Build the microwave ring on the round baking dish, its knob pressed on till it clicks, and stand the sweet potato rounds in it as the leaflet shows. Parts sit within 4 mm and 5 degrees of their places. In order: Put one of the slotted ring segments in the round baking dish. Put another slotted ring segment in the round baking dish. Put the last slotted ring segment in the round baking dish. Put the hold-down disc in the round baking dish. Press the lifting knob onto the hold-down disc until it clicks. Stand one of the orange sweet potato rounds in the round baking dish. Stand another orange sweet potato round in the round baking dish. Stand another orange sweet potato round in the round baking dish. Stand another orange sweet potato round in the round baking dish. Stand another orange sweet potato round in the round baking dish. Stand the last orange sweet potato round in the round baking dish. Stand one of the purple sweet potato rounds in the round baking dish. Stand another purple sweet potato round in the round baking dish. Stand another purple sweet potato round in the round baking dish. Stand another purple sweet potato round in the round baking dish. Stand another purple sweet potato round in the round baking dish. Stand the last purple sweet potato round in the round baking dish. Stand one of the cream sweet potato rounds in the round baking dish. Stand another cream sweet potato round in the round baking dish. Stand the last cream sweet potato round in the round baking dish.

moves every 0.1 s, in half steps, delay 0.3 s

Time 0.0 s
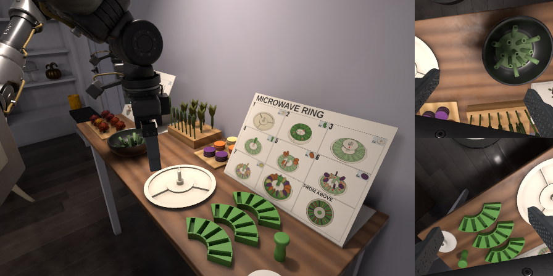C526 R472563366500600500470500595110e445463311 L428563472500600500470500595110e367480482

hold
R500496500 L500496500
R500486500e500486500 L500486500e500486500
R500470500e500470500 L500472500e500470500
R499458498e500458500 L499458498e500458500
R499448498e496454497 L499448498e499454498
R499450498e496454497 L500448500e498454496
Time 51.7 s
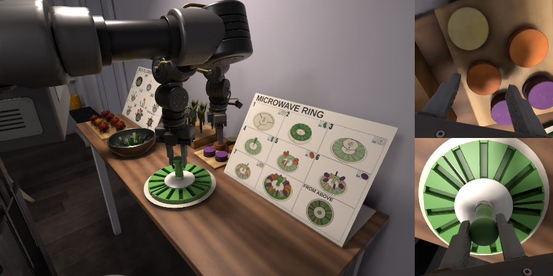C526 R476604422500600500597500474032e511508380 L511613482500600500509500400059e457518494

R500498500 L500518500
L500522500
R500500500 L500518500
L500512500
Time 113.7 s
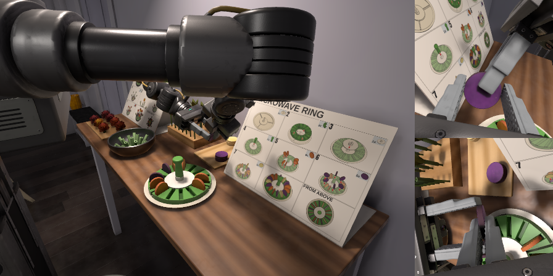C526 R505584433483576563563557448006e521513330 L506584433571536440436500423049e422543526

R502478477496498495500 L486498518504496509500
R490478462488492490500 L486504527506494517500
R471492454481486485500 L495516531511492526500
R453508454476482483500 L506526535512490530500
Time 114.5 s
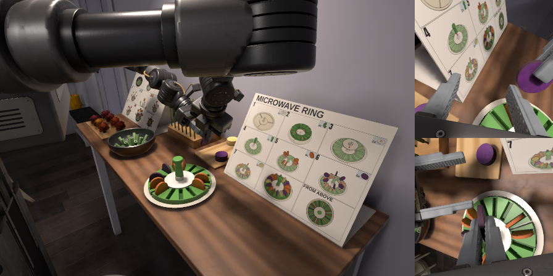C526 R498582423486586549574542448006e521505330 L505588441566555449442494419060e424534528

R440528460472478485500 L518534536517484530500
R443532461473478486500 L517536534516484528500
R445538460471478487500 L518538531518482527500
R448548463472480489500 L516540532518482527500
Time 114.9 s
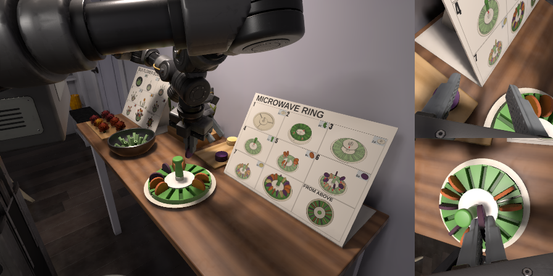C526 R486588414492595529586521454006e521498344 L509595449557573462453492412060e432526524

R451564468473480491500e468532603 L516542532518482527500
R463570476479484493500 L511546526518484522500e544490449
R485566487487490495500 L505546515515486517500e535502454
R496548495495494498500 L502534508510490511500
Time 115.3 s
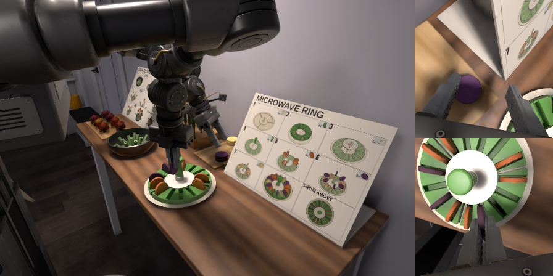C526 R476596407497599512593507464006e518499363 L513602455547585477464494407060e442522516

R499524498 L500518500
R500504500500500500500
L497500499
R498498501
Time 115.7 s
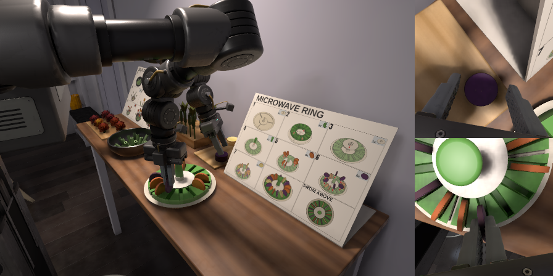C526 R471610404500600500596500472006e514508374 L514612459536593490475500403060e449523506

hold
R500502500
R500512500 L500508500
R500522500 L499516503
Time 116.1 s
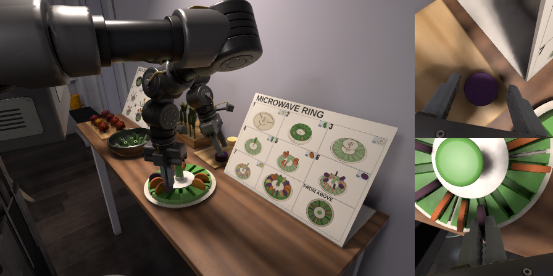C526 R471610404500600500596500472006e514509374 L514612459536593490475500403060e449523506

R500526500 L499522503
R500526500 L500520500
R500516500 L499512498
hold
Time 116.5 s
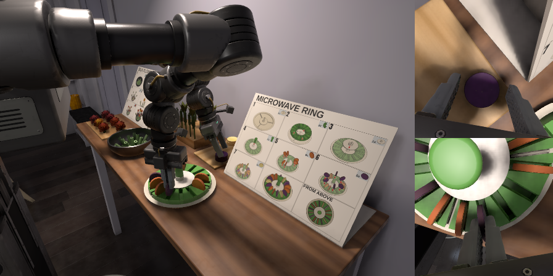C526 R471613404500600500596500472006e514511374 L514614459536593490475500403060e449524506

hold
R499500498500500500514 L498500501500500500484
hold
R500500500
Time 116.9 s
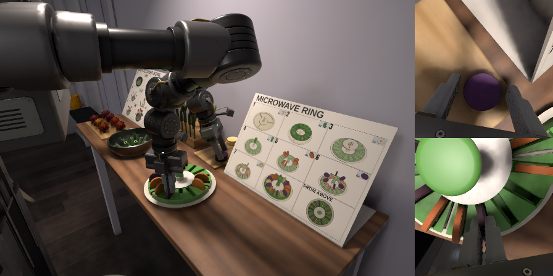C526 R471616404500600500596500472006e513514374 L514617459536593490475500403060e449526505

hold
R500496500 L500496500
R500476500 L499476498499502498500
R501454502502500504500 L497454495497502495500
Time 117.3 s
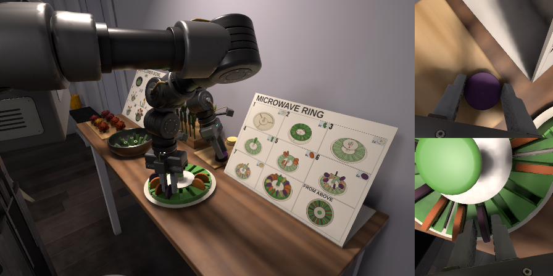C526 R471616404500600500596500472020e513514374 L514617459536593490475500403046e449526505

R512438512506502513500 L488438481495504485500
R527432518508504521500 L476434465489506474500
R544432525511506526500 L470440452487508469500
R551436531513506531500 L465446448486510467500
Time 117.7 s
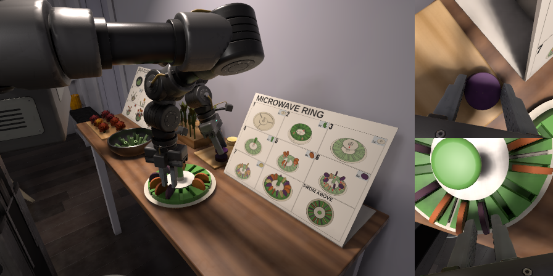C526 R471609405498600501596503472020e514510373 L514610459539591489474499404045e448523507

R555442535512506534500e519478417 L462452445487510464500
R558446536512506534500e511484437 L459456444486508462500
R556448537512508534500e507492452 L459456444486508462500
R556448537512508534500e503498470 L459456444486508462500
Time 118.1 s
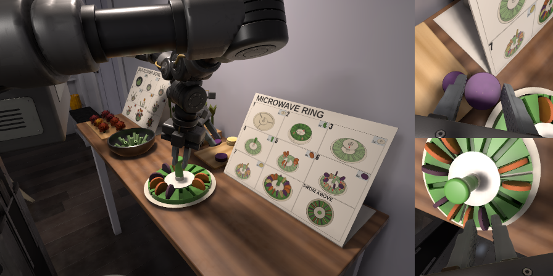C526 R481595410478597510592524469020e519502356 L507598449558579478467498406045e440523517

R552454537512506534500e502506486 L463458443487508464500
R547460537513506536500e502512499 L466462445487506464500e441604498
R531478540512506534500 L483474457489504468500e448600485
R512496543511504530500 L498486470492502475500e463584478
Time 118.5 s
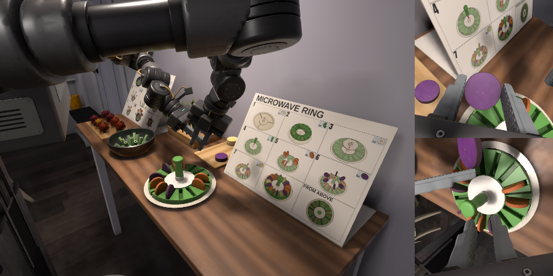C526 R493584418456587520581549468020e521499345 L498588437574558467461498408045e431533523

R485518534506502522500
R471530523503502510500 L502500495499500494500
R477524511
L499500498499500498500
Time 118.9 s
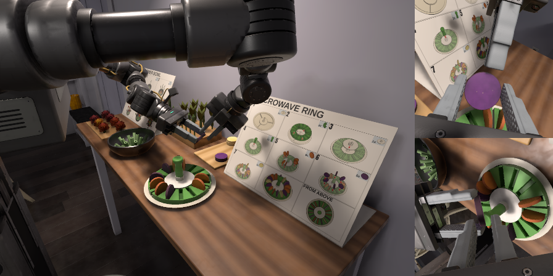C526 R498581426438573529566569470020e521504347 L495583428583541461458499409045e421551522

R497500499500500500500
L500500500
R500500500500500500487
hold
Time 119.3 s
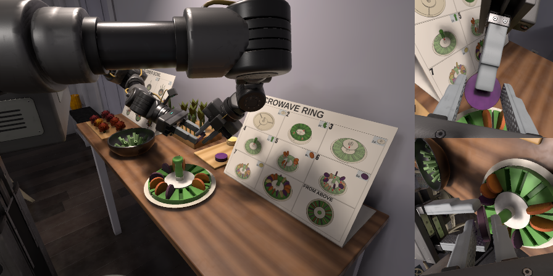C526 R494584428436571530564570470020e521509350 L495583428584539461458500409045e420554521

hold
hold
hold
hold
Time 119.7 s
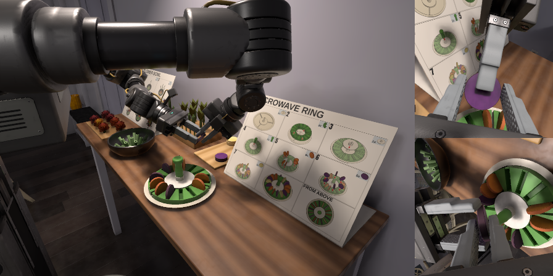C526 R495584428436571530564571470008e521509350 L495583428584539461458500409045e420554521

R500500500500500500497 L500500500500500500514
hold
hold
R500500500500500500506
R502498499 L498500501
